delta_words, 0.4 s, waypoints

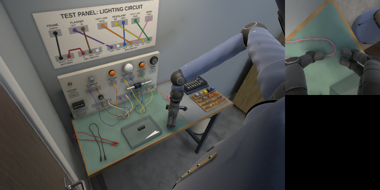R 221 901 712, 0 100 0, -18 0 -98, 40, tips 0 -32 159, 15 30 160, -15 30 160. Base. Camera 912, 2 68 74, 100 -3 0

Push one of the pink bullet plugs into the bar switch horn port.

R right 1 up 34 open 1t500500500i500500500m500500500 B500500500
